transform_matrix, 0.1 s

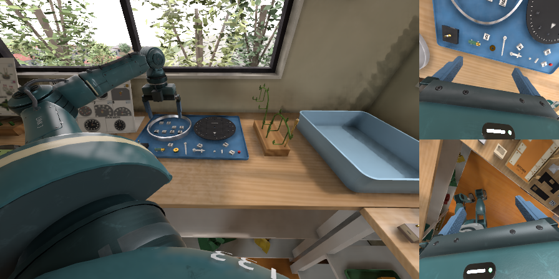R 349 -312 404, 0 0 -100, 0 -100 0, 110. L 335 565 202, 1 0 -100, 71 -70 0, 110. Base. Head 45 38. Camera 90 61 489, 56 56 -62, 71 -71 0
right matrix: 1.000 0.000 0.000 0.349 0.000 -1.000 0.001 -0.312 0.000 -0.001 -1.000 0.404; gripper: 0.110
left matrix: 0.704 0.711 0.007 0.335 0.711 -0.704 0.001 0.565 0.006 0.005 -1.000 0.202; gripper: 0.110
base: 0.000 0.000 0.000
head: 0.786 0.664

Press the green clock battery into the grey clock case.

left matrix: 0.703 0.711 0.007 0.335 0.711 -0.704 0.000 0.566 0.005 0.005 -1.000 0.202
